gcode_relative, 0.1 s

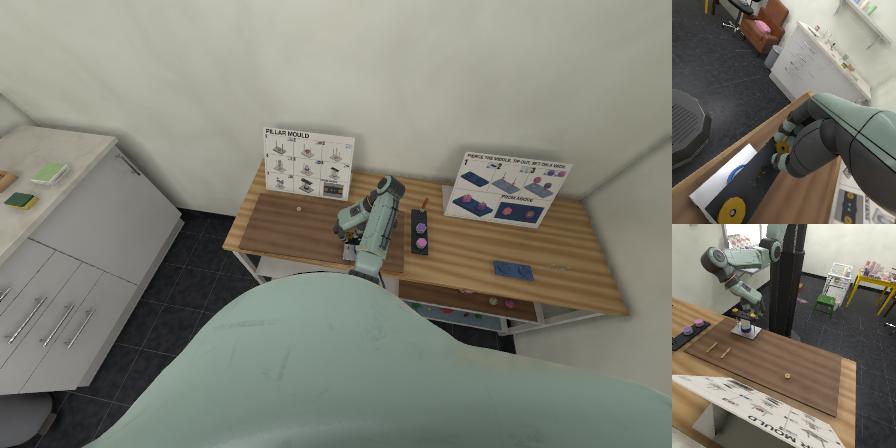R 529 -149 151, 0 0 -100, 3 100 0, 20, tips 20 37 148, 31 74 150, 8 76 150, -13 49 76. Camera 97 -12 979, 51 -10 -86, -19 -98 0

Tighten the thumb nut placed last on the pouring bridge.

G91 G1 X-0.2 Y-0.7 Z0.1 A0.0 B0.0 C-1.0 S4.5
M100 (thumb) 0.0 1.1 -1.0
M100 (ring) 0.0 0.1 -2.1
